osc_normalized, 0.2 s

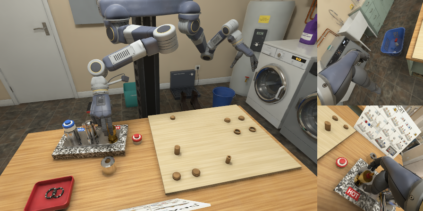R 431 -380 85, 0 0 -100, 97 -25 0, 54, tips 15 12 124, 23 81 126, 6 82 125, -10 42 57, -22 41 53. L 348 424 169, 0 0 -100, -80 -60 0, 96, tips 15 12 123, 21 -106 124, 4 -106 125, -13 -107 122, -28 -104 102. Base. Camera 1005 -417 539, -76 34 -55, 42 91 -2

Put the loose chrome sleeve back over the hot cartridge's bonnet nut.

[0.074, -0.016, 0.181, -0.002, 0.001, 0.108, -0.35, 0.000, 0.000, 0.000, 0.000, 0.000, 0.000, 0.000, 0.000, 0.000, 0.000, -0.002, 0.017, 0.005, -0.007, 0.021, 0.000, 0.003, -0.001, 0.000, 0.000, 0.000, -1.00, 0.000, 0.000, 0.000, 0.000, 0.000, 0.000, 0.000, 0.000, 0.000, 0.000, 0.000, 0.000, 0.000, 0.000, 0.000, 0.000, 0.000, 0.000]
